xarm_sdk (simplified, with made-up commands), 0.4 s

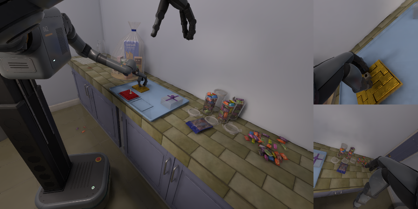R 566 -205 1292, 1 0 -100, 100 0 1, 96, tips 17 -11 123, 29 104 124, 6 105 125, -18 105 121. L 539 452 794, -1 1 -100, -86 -50 0, 30, tips 17 -24 124, 26 -70 124, 6 -70 125, -13 -41 67. Base. Camera 423 -712 1345, 19 82 -54, 98 -17 8
right.set_servo_cartesian([566.1, -204.8, 1291.6, 179.5, -0.1, 90.1])
right.set_gripper_position(850)
right.move_thumb(16.9, -11.0, 122.5)
right.move_index(28.9, 104.1, 124.1)
right.move_middle(5.6, 104.8, 124.6)
right.move_ring(-17.8, 104.7, 121.1)
left.set_servo_cartesian([539.5, 452.4, 794.1, 180.0, 0.8, -59.8])
left.set_gripper_position(262)
left.move_thumb(17.2, -23.8, 123.5)
left.move_index(25.6, -69.8, 124.4)
left.move_middle(5.6, -69.9, 124.8)
left.move_ring(-13.1, -40.6, 66.8)
base.move(0.0, 0.0, 0.0)

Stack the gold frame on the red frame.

right.set_servo_cartesian([566.3, -204.9, 1291.5, 179.5, -0.1, 90.1])
right.move_thumb(17.0, -11.3, 123.3)
right.move_index(28.9, 104.0, 124.2)
right.move_middle(5.6, 104.3, 125.1)
right.move_ring(-18.0, 104.8, 121.1)
left.set_servo_cartesian([539.1, 452.2, 792.9, 179.9, 0.8, -59.8])
left.set_gripper_position(180)
left.move_thumb(17.2, -28.8, 123.5)
left.move_index(25.6, -65.9, 124.4)
left.move_middle(5.6, -64.6, 124.8)
left.move_ring(-13.2, -40.7, 66.8)
